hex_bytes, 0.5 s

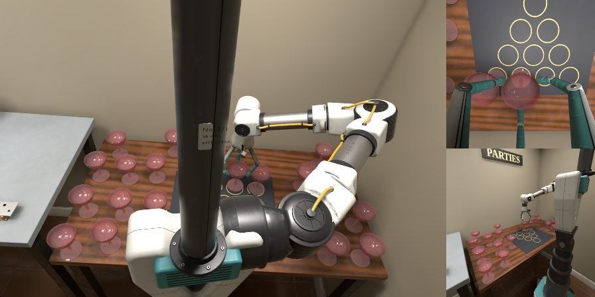R 123 857 753, 1 100 0, -85 1 52, 75, tips 0 -44 200, 39 23 199, -38 22 199. Base. Camera 1733, 5 70 71, 100 -7 0

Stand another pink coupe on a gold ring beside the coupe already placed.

8007FF84A800800800A758007E380482580F8097E981080C800800800
